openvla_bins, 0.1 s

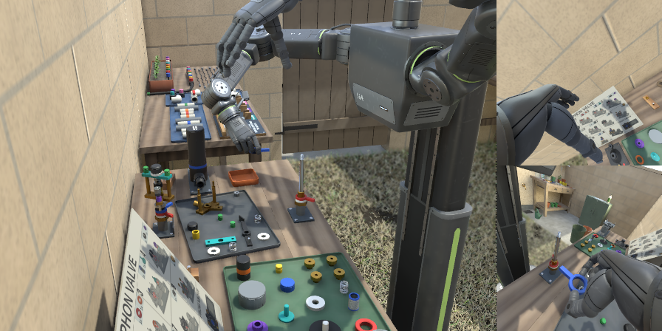R 20 -37 1303, 37 78 50, 38 37 -85, 17, tips 14 19 91, 15 58 92, 5 38 53, -9 36 48, -18 35 43. L 11 -150 681, 3 91 40, 96 -14 25, 81, tips 13 10 103, 18 -89 104, 3 -90 105, -11 -90 102, -24 -88 86. Base. Camera 1522, -3 -91 -40

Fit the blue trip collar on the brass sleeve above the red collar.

142 128 121 127 108 119 5 128 128 128 128 128 128 128 128 128 128 128 128 128 128 128 128 128 128 128 128 128 255 128 128 128 128 128 128 128 128 128 128 128 128 128 128 128 128 128 128
